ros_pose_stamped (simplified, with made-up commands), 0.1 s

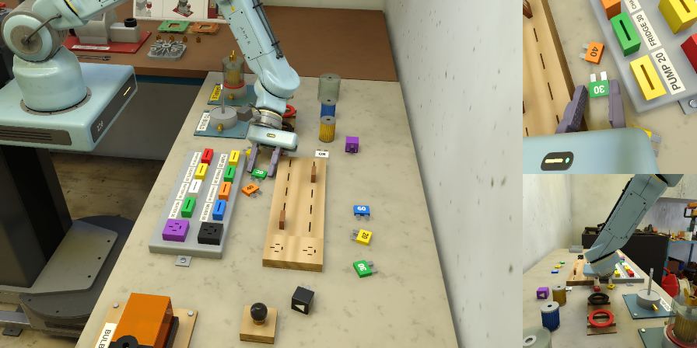R 579 -174 14, -16 -75 -64, -98 21 -1, 34. Camera 709 -975 620, -11 79 -61, 99 14 0
pose: {position: {x: 0.5792, y: -0.1738, z: 0.0141}, orientation: {x: 0.566, y: -0.706, z: 0.271, w: 0.329}}
gripper: {position: 0.0339}

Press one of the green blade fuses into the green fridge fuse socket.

pose: {position: {x: 0.5779, y: -0.1800, z: 0.0071}, orientation: {x: 0.565, y: -0.706, z: 0.269, w: 0.331}}
gripper: {position: 0.0377}
